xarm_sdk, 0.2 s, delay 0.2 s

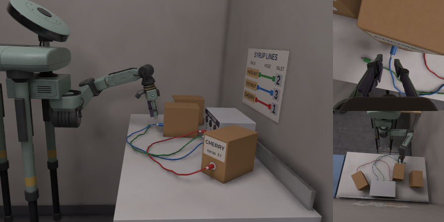R 638 241 107, 22 5 -97, 19 -98 0, 30. Base. Camera 542 -1194 500, 11 96 -25, 99 -10 5
arm.set_servo_cartesian([638.5, 241.5, 107.4, -179.8, -13.2, 11.2])
arm.set_gripper_position(211)
base.move(0.0, 0.0, 0.0)

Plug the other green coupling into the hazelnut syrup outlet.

arm.set_servo_cartesian([632.3, 253.2, 116.6, -179.9, -13.3, 38.5])
base.move(0.2, 0.0, 0.0)
